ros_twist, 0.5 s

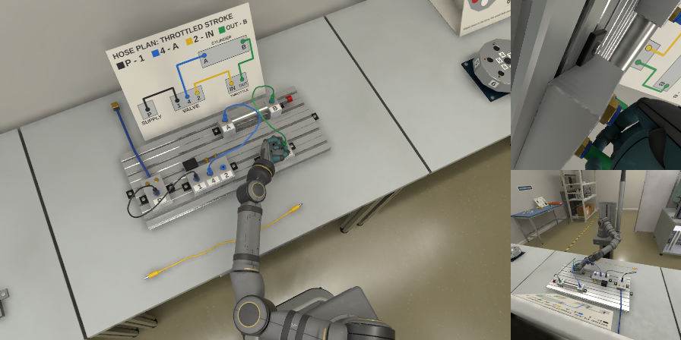R 617 -125 918, 2 -96 -28, 100 2 1, 0, tips 13 31 89, 15 49 93, 5 38 53. Camera 191 247 2048, 32 -21 -92, -44 -89 4

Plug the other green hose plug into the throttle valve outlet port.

twist: {linear: {x: 0.002, y: 0.001, z: 0.003}, angular: {x: 0.00, y: -0.01, z: 0.00}}
gripper: {position: 0.004}
thumb: {thumb_x: -0.011, thumb_y: -0.045, thumb_z: 0.028}
index: {index_x: -0.012, index_y: 0.051, index_z: 0.037}
middle: {middle_x: 0.000, middle_y: 0.000, middle_z: 0.000}
